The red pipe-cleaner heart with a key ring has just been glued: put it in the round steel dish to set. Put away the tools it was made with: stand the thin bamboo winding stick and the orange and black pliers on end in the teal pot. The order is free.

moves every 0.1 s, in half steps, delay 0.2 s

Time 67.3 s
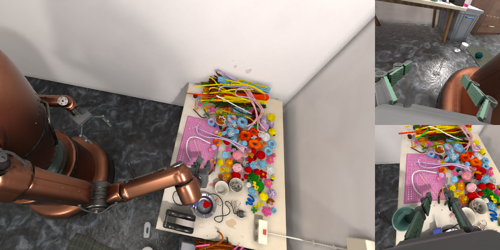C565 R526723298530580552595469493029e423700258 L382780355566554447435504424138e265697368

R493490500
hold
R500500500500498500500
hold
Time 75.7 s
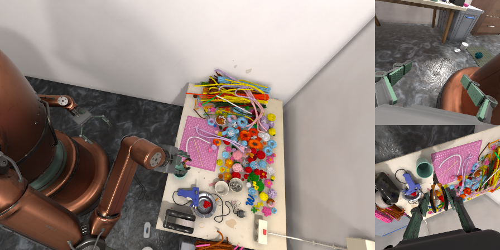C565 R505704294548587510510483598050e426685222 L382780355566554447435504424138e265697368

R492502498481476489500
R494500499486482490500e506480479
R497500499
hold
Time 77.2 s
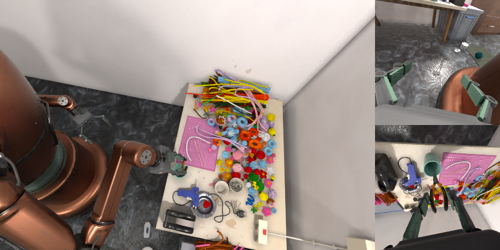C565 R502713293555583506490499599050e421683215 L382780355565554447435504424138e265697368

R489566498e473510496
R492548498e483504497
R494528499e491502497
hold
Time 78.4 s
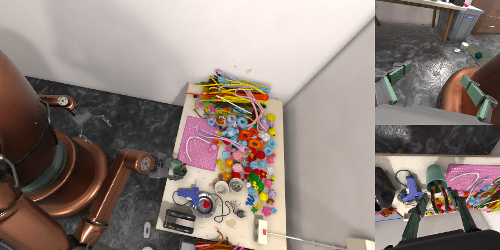C565 R499730293555583506489500599067e415686215 L382780355566554447435504424138e265697368

hold
R496488501
R488466501
R483438499501502502500
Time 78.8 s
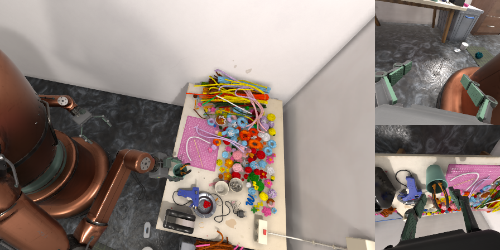C565 R499730293555583506489500599070e415686215 L382780355566554447435504424138e265697368

R481412501504506507500
R495410503509512513500
R517428508512520521500
R539458512516526528500
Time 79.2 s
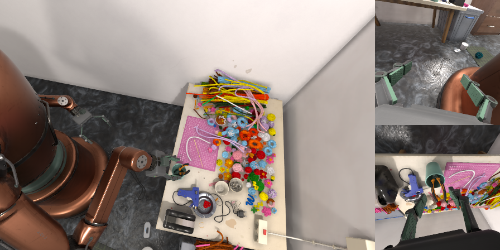C565 R497718293553584507492497600070e417685215 L382780355566554447435504424138e265697368

R553484515518530531500
R560496518521532532500e559504564
R563502518521532532500
R563504518521532532460
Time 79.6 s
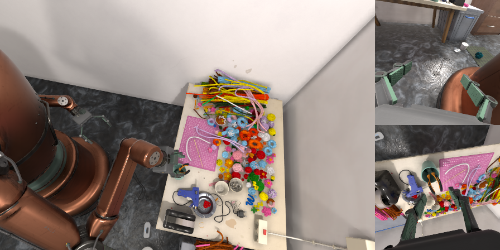C565 R504713295540591508509488599070e427686224 L382780355566554447435504424138e265697368

R563504518521530532460
R563506518520530530460
R560506518520530530460
R557508517520532530500
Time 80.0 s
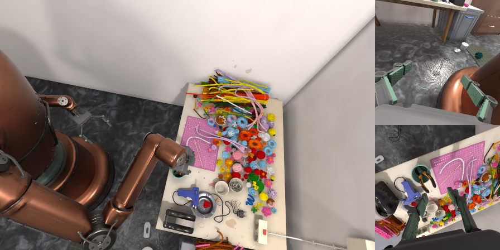C565 R514714298524596514529479593054e436685235 L382780355566554447435504424138e265697368

R553510518522532529500
R550512517522532529500
R547514517522532529500
R542516516520530530500
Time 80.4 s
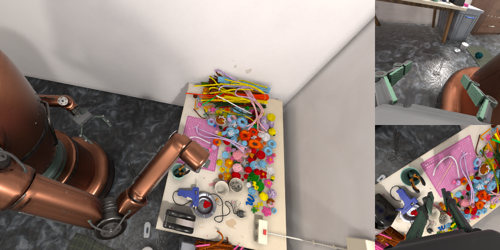C565 R523716301510597522549476584022e444683245 L382780355566554447435504424138e265697368

R537518516520530530500
R532522515520530530500
R526524514520532530500
R519528514520532530500
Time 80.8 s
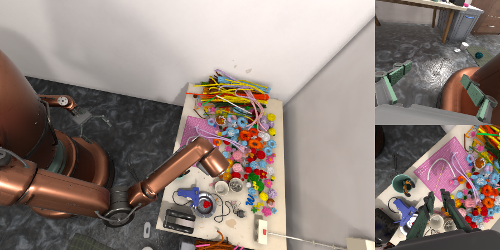C565 R530719303498595532567477571022e450679253 L382780355566554447435504424138e265697368

R512532514522532529500
R504538514522532529500
R499542513520532530500
R495546511520532530500
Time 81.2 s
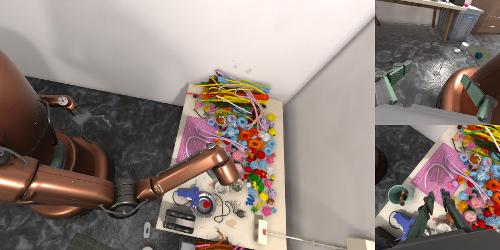C565 R533724305488589545582483555022e453677258 L382780355566554447435504424138e265697368

R493548512520532530500
R492550510519530528500
R494552509517526525500
R494550506513520520500
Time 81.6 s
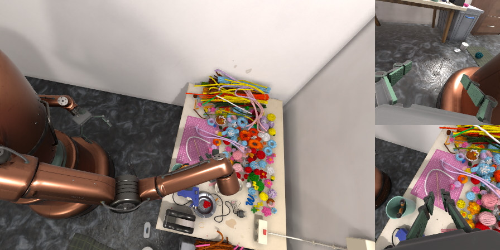C565 R532732307483580557592493538022e454677261 L382780355566554447435504424138e265697368

R497546502508514512500
R498534501504508507500
R498520501501504502500
hold
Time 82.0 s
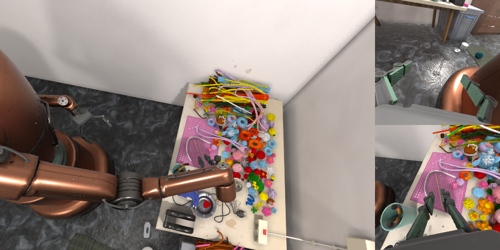C565 R531740308481574564596500529022e455675263 L382780355566554447435504424138e265697368

hold
hold
hold
hold
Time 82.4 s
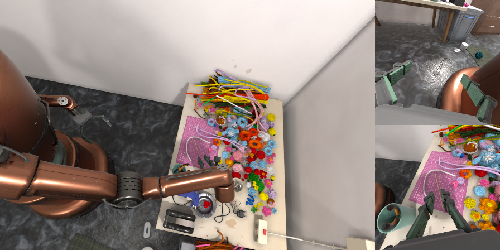C565 R531741308481574564596500528022e455676263 L382780355566554447435504424138e265697368

R500498500
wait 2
R497520509
R493544519500502500500
R491564523
R493570519
R497558509
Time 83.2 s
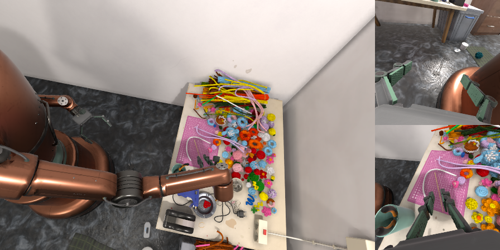C565 R530747311481574564596500528022e456675266 L382780355565554447435504424138e265697368

R499544503
R500526500
hold
hold
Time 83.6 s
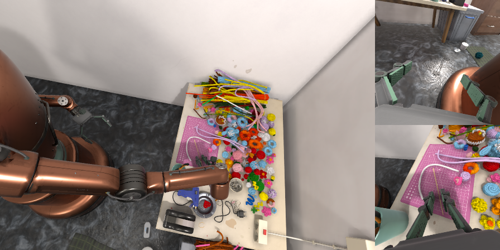C565 R530755312481574565596500527022e459671269 L382780355566554447435504424138e265697368

hold
R500506500500502500490
R500506500500502500490
R500506500499502498490
hold
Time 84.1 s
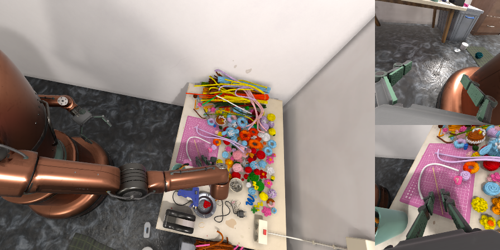C565 R530755312482574565596500527022e459671270 L382780355566554447435504424138e265697368

hold
R500506500500500500500
hold
R500504500500500500484
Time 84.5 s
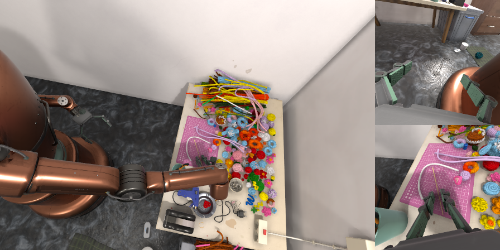C565 R530755312482574565596500527016e459672269 L382780355566554447435504424138e265697368

R500504500
hold
hold
hold
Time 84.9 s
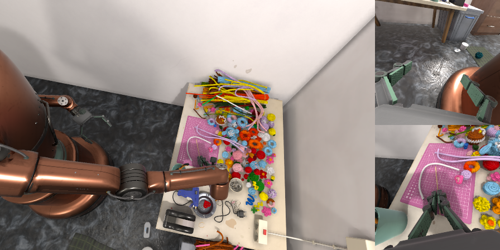C565 R530755312482574565596500527003e459671270 L382780355566554447435504424138e265697368

hold
hold
R500480500
R500454500498498497500
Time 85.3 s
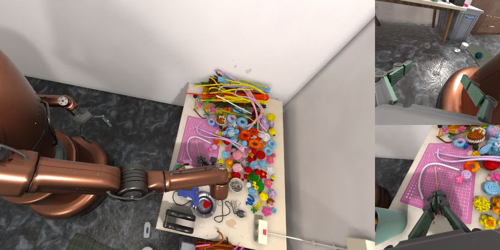C565 R530755312482574565596500527003e459671270 L382780355566554447435504424138e265697368

R499424498492490488500
R494408494489482481500
R491410494485476474500
R490416492484472469500
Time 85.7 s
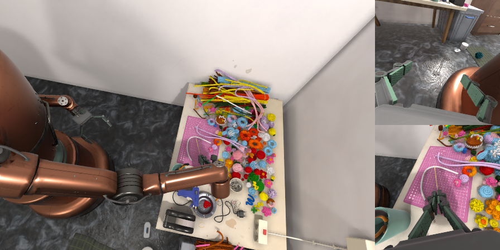C565 R530746311484577561595495531003e453679265 L382780355566554447435504424138e265697368

R492422491483470468500
R492424491482470466500
R492424491481470467500
R492426491481470467500
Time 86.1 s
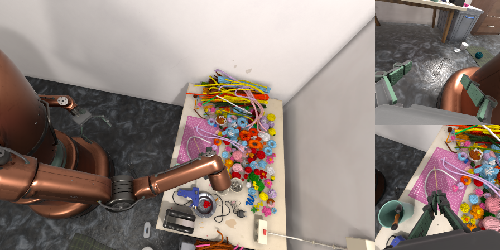C565 R529732310490585551587483546003e447683260 L382780355566554447435504424138e265697368

R489432491481470467500e490502463
R487438492482470466500
R483446489482470466500
R481450489482470466500
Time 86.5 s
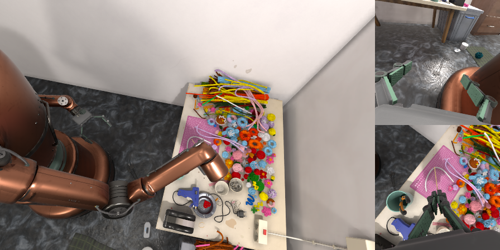C565 R527721308500592540574473562003e445684255 L382780355566554447435504424138e265697368

R476458489481470467500
R473462489482472466500
R472466487481472467500
R469468487482472466500
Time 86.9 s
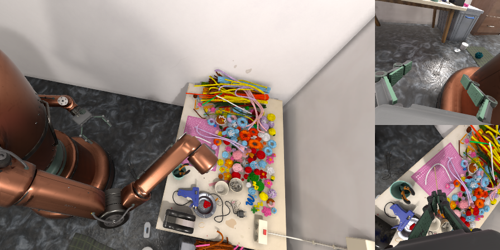C565 R524713307513594531556467576003e442685248 L382780355566554447435504424138e265697368

R468472488482470466500
R467476486482470466500
R466478484481470467500
R464480486481470467500
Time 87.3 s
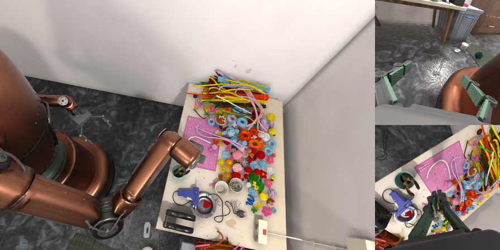C565 R519708304527593524536467587003e437687240 L382780355566554447435504424138e265697368

R461482485481470467500
R461486485482470466500
R460488486482472466500
R458490484482472466500
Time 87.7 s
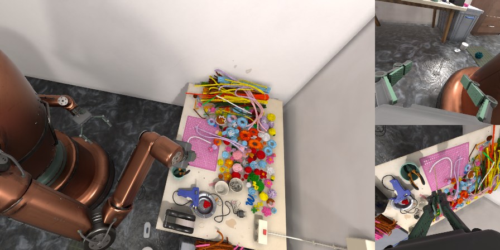C565 R513705302540589520514472595003e431687231 L382780355566554447435504424138e265697368

R457490486482472466500
R456492484482470466500
R457492486482470466500
R457494486481470467500
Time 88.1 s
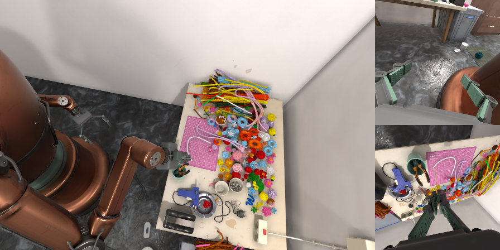C565 R506704299554582519494481598003e423686221 L382780355566554447435504424138e265697368

R458496487482474469500
R462496487484476472500
R470498491487482477500
R478498493492486484500
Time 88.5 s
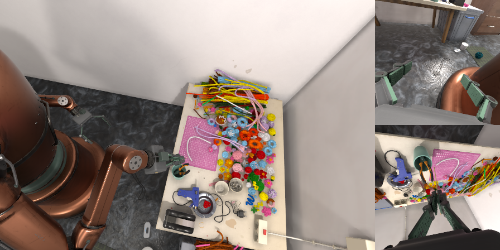C565 R499703297565573520477494597003e414684212 L382780355566554447435504424138e265697368

R486498497496492491500
hold
hold
R500500500
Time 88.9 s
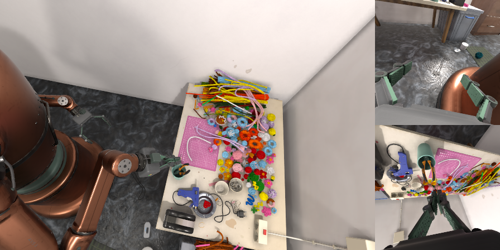C565 R496703296569569522470500596003e410682208 L382780355566554447435504424138e265697368

hold
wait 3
R493510500493500500500
R486522500488500501500
R482548502484500501500e499508510
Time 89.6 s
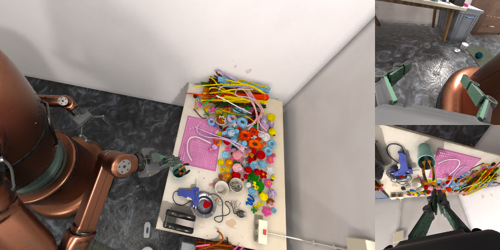C565 R496703296569569521470500596003e410682208 L382780355566554447435504424138e265697368

R486572504486500500500e491514511
R492588506488500501500
R494592506
R498578504496500501500
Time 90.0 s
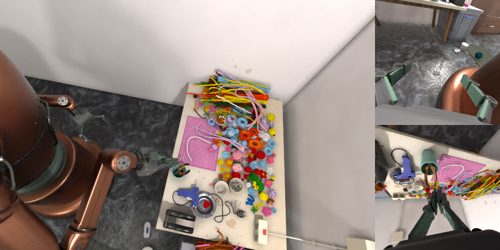C565 R494713297569571515470508595003e409684210 L382780355566554447435504424138e265697368

R497564502
R499548503
R498536501
R498522501
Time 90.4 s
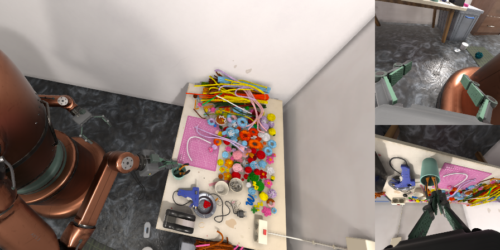C565 R493725297569571514470510595003e405687212 L382780355566554447435504424138e265697368

R500510500499500498500
hold
hold
hold
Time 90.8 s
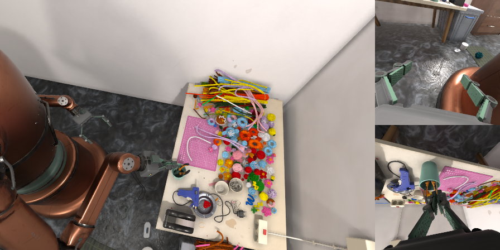C565 R493727298569571514471511595003e404688212 L382780355566554447435504424138e265697368

R500500500500500500516
hold
hold
hold
hold
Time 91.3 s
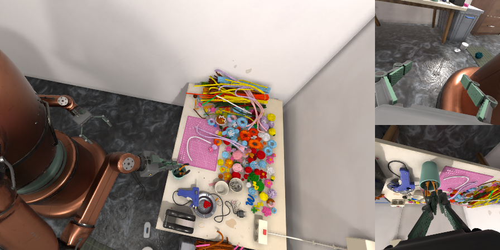C565 R493728298569571513471511595014e404688212 L382780355566554447435504424138e265697368

hold
R497496499
R489478498e506490491
R481456496e506486487
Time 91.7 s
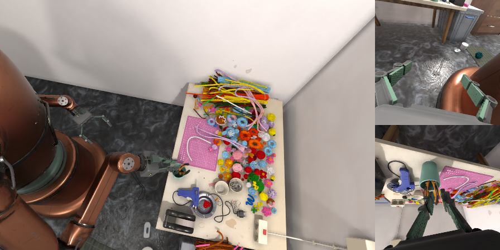C565 R493728298569571513471511595022e404688212 L382780355566554447435504424138e265697368

R469428494
R462408494
R465394494
R472392494498500501540e532484493
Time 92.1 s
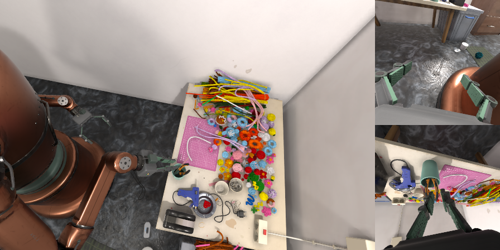C565 R490720297569571514470511595022e405686210 L382780355566554447435504424138e265697368

R483406497498500501540e538486499
R492426498498500501540e537488502
R497454499500500500540e525496505
R500476500500500500533e514498503
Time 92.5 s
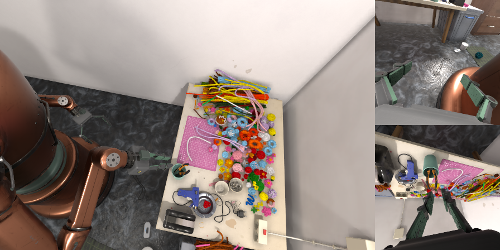C565 R486704296569571514470511595033e409683209 L382780355566554447435504424138e265697368

hold
hold
hold
hold
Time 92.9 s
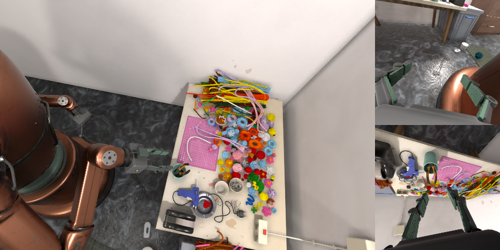C565 R485699296569571514470511595065e411683210 L382780355566554447435504424138e265697368

hold
hold
hold
hold
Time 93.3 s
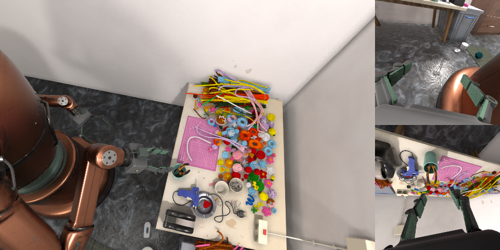C565 R485699296569571514470511595070e411683210 L382780355566554447435504424138e265697368

hold
hold
R500500500
hold
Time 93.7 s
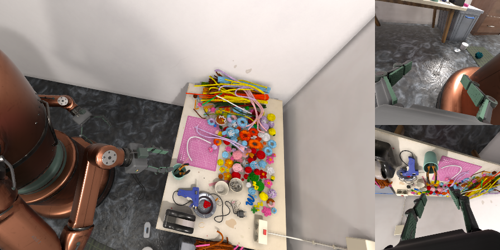C565 R485699296569571514470511595070e411683210 L382780355566554447435504424138e265697368

hold
hold
hold
hold
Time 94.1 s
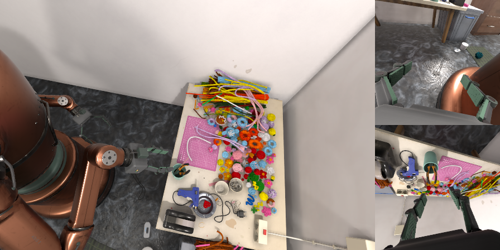C565 R485699296569571514470511595070e411683210 L382780355566554447435504424138e265697368

done
